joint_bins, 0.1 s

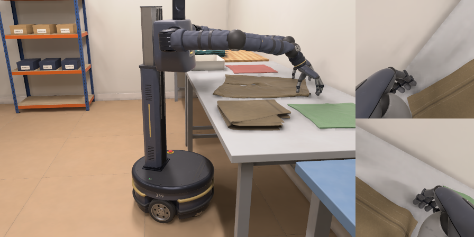R joints 93 11 -109 51 79 -52 47, 742 -82 828, -5 0 -100, 100 3 -5, 75, tips 15 2 124, 21 92 125, 4 92 125, -13 92 122, -27 91 109. L joints 80 32 -80 62 62 -61 35, 732 243 829, -5 -1 -100, -100 -3 5, 75, tips 15 -1 124, 21 -92 125, 4 -92 125, -12 -92 122, -28 -94 108. Torso joints 575. Base. Camera 577 -1741 1230, -28 90 -33, 96 29 -1

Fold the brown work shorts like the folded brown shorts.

133 128 125 130 132 128 129 137 128 131 128 128 125 128 128 125 128 128 125 128 128 125 128 133 129 123 130 131 127 129 135 128 125 128 128 131 128 128 131 128 128 131 128 128 131 128 127 128 128 128
